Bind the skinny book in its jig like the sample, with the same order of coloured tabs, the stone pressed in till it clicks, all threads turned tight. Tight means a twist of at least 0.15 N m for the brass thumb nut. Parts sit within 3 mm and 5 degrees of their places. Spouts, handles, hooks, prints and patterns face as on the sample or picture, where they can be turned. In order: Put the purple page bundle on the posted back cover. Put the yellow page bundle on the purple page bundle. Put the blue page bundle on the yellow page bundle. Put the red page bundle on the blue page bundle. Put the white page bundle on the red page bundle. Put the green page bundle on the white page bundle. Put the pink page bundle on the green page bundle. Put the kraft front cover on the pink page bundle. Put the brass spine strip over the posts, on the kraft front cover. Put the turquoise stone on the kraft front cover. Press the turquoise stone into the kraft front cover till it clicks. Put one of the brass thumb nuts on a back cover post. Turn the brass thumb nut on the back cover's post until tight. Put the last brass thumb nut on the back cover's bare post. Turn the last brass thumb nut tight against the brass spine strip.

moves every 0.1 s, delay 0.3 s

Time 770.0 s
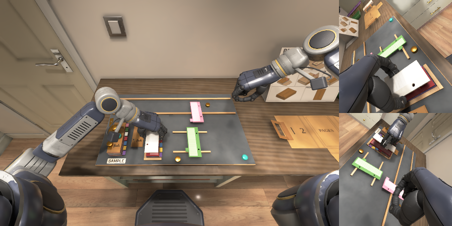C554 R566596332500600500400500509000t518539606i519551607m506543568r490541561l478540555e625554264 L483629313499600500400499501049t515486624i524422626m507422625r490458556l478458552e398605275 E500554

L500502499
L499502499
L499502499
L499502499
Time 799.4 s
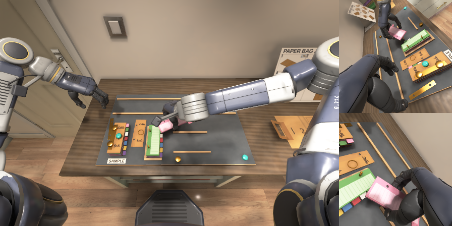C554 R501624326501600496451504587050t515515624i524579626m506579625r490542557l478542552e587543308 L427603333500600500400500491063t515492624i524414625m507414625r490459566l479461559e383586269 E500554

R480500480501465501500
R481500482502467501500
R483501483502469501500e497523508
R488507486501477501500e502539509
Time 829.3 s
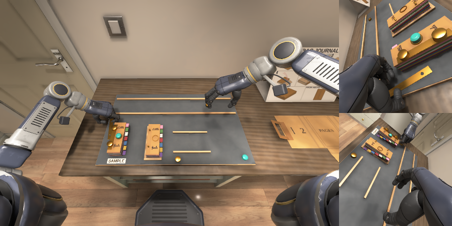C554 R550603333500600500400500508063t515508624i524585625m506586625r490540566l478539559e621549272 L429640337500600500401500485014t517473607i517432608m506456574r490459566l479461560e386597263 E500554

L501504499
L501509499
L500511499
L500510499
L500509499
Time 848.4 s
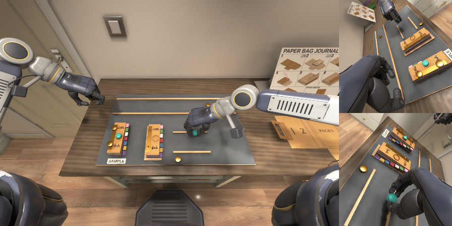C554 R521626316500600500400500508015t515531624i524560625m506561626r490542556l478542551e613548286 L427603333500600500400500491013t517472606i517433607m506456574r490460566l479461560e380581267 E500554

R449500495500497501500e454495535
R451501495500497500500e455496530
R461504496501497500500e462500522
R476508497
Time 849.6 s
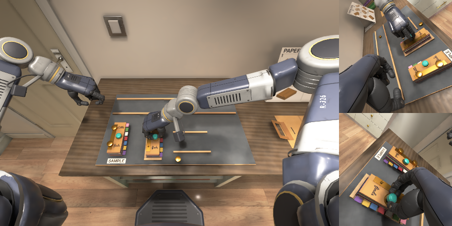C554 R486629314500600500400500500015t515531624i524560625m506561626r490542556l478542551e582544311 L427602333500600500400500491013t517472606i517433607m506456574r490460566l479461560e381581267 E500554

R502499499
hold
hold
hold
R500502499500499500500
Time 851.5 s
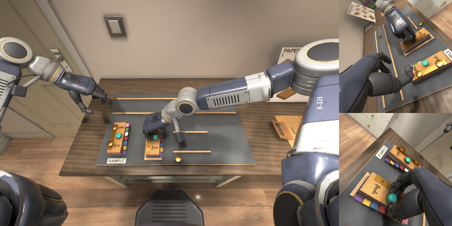C554 R486631314500600500400500499015t515531624i524560625m506561626r490542556l478542551e582546311 L427603333500600500400500491030t566435599i520375611m503405627r486433616l477452591e381581267 E500554

Lt498506505i494523519m499521513r500505503l500495497
Lt496521513i491555529m499569514r502544516l502515509
Lt485535513i492580522m501596481r506586496l512557508
Lt472544503i497566508m503575454r507584460l518575478
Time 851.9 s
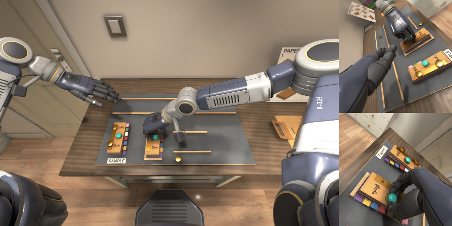C554 R486631314500600500400500499015t516531624i524560625m506560625r490543556l478542551e582546311 L427603333500600500400500491026t558397574i525360600m504354609r483362604l459384592e381581267 E500554

Lt472538494m502533455r504549447l514556459
Lt481525495i501516497l509520463
Rt500514496 Lt491510497m500501493l503502487
Lt497503499i500505499r500500497l501500495
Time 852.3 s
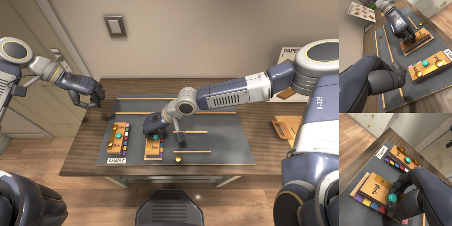C554 R486631314500600500400500499015t516531624i523560625m506560625r490543556l478542551e582546311 L427603333500600500400500491000t537437586i516441627m505454587r489456588l472455587e381581267 E500554

Rt500507498i500497499m500496498 Lt498502499m500500499
R501499499t501500500i500499500m500499500 Ll500499497
R501498499t500498500i500502500m500501500 Lt498501499i500501500
Rt500498500i500503500m500503500
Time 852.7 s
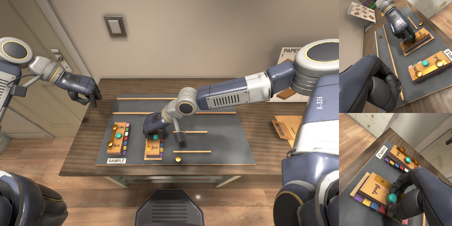C554 R486631314500600500400500499015t516531624i523560625m506560625r490543556l478542551e582546311 L427603333500600500400500491000t523455582i517451625m506456574r490460566l478462561e381581267 E500554

R501494499t500497500i500504500m500504500
R502486499t500493500i500508500m500509500r500499502l500499501
R511480502500501500500t499495500r500500504l501497503e514489492 L505500497500500499500
R525476507500503500500r500499504l500499504 L514503494500500498500
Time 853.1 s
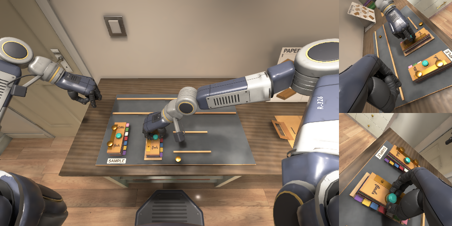C554 R486630314500600500400500499020t516528624i523563625m506562625r490543556l478542551e582546311 L427603333500600500400500491000t521456581i517452624m506456574r490460566l478461559e381581267 E500554

R540478513500505500500i500502500m501502500r500497504l500499503 L527507490500500497500
R550483517500505500500r500498504l500501504e546504471 L541510486501500496500e506517497
R555487519499505500500r500499505l501499504e544507467 L550513483501500494500e508521497
R555489519499506500500l501499504e539508465 L553514482501500493500e510524497
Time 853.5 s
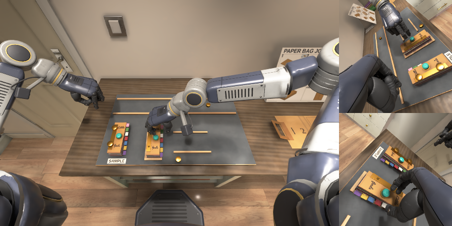C554 R496620317500600501400500504033t516523624i523570625m506570626r490541561l478540555e594542304 L433604331503600500400503491000t521456581i517453624m506456574r490460566l478461559e382584267 E500554

R552489519500506500500e533507466 L553515482501500492500e513525499
R549489518500505500500r500500501e526506469 L553515482501500493500e514524500
R541491515500504500500e518505476 L553515481501500493500e516524501
R529494510500503499500 L553515481501500492500e517523501
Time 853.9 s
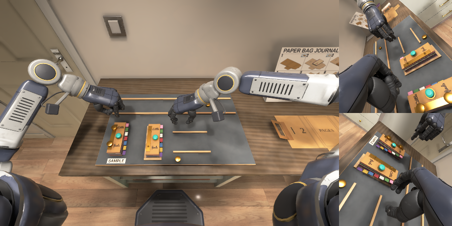C554 R516616325499600500401499511033t516522625i523571625m507571626r490540565l479539559e607544293 L452610325511599501401511491000t521456581i517453624m506456574r490460566l478461559e384591266 E500554

R516497505500502499500 L549517483500500493500
R506499501 L539520486500500494500
L526522490501500496500
L511523495
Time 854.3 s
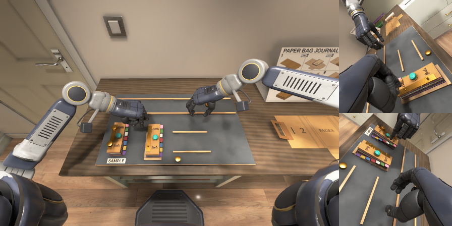C554 R532612331499600500401499517034t516522625i523571625m507571626r490540566l479539559e616546281 L478618317522597502403522491000t521456581i517453624m506456574r490460566l478461559e392604266 E500554

L502519498
L499513499
L499508500
L499506499
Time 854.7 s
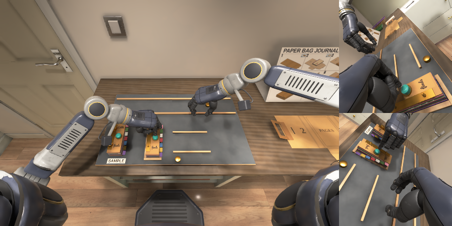C554 R532612331500600500401500517033t516522625i523571625m507571626r490540566l479539559e617546281 L485627314526597502404526492000t521456581i517453624m506456574r490460566l478461559e397610262 E500554

L499507499
L499509499
L499511499i500499500
L499513499i500498501
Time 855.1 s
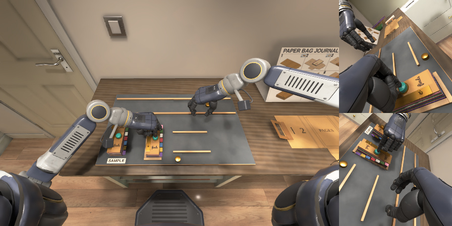C554 R532612331500600500401500517033t516522625i523571625m507571626r490540566l479539559e617546281 L485629315526596503404526492000t521456581i517453624m506456574r490460566l478461559e397611261 E500554

L499514500
Li500499501
L499512499i499497501
L499509499e498498501
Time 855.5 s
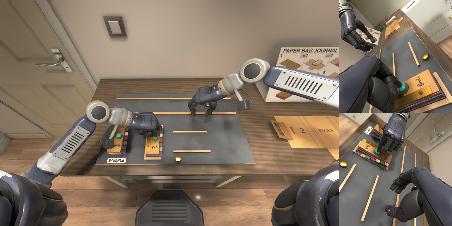C554 R532612331500600500401500517033t516522625i523571625m507571626r490540566l479539559e617546282 L485629315528596503404528491000t521456580i517454624m506456574r490460566l478461559e398612260 E500554

L499504500
L499500499
L499493500
L498485500
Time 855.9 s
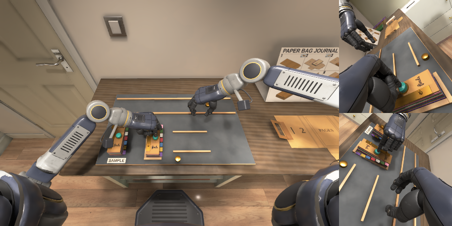C554 R532613331500600500401500517033t516522625i523571625m507571626r490540566l479539559e617546281 L485629315527596502404527492000t521456581i517452625m506456574r490460566l478461559e397611261 E500554

L489479502500500502500i500501500
L475475506500500503500
L461476511500500505500
L451480515499500506500e481474504
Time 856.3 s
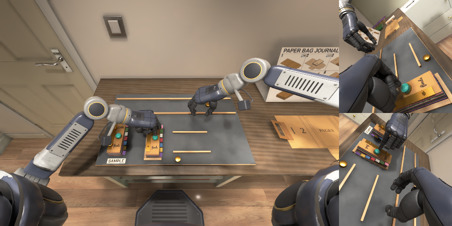C554 R532612331500600500401500517033t516522625i523571625m507571626r490540566l479539559e617546281 L484625315525597502404525492000t521456581i517451625m506456574r490460566l478461559e396610262 E500554

L448482517499500507500e481473503
L447482517499500507500e484474503
L447482516499500507500e486474503
L448482516499500507500e487474504
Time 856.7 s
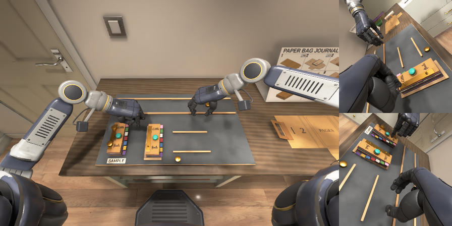C554 R532612331500600500401500517033t516522625i523571625m507571626r490540566l479539559e617546281 L466615321518598502402518491000t521456580i517453624m506456574r490460566l478461559e390601264 E500554

L450483516500500507500e490475506
L453484515500500507500e492476506
L461487512499500506500e494479506
L473491507499500504500e496485505
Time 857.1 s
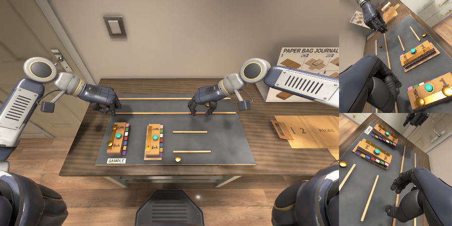C554 R532612331500600500401500517033t516522625i523571625m507571626r490540566l479539559e617546281 L443608328508600501401508491000t521456580i517453624m506456574r490460566l478461559e383590265 E500554

L485495504500500503500
L494497501
hold
hold
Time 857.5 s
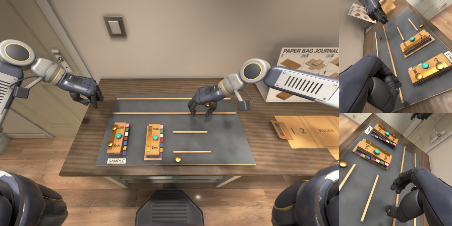C554 R532613331500600500401500517033t516522625i523571625m507571626r490540566l479539559e617546281 L428603333501600500400501491000t521456580i517453624m506456574r490460566l478461559e381582267 E500554

hold
L501500499
hold
R500500500 L502500499
hold
R500500499
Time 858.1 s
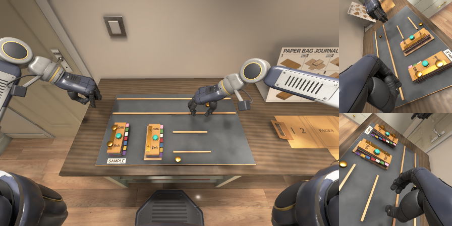C554 R532612331500600500401500517033t516522625i523571625m507571626r490540566l479539559e617546281 L427603333500600500400500491000t521456580i517453624m506456574r490460566l478461559e380580267 E500554

hold
hold
R504501505500503500500m500501500
R509504513500507500500
R515508525500513500500
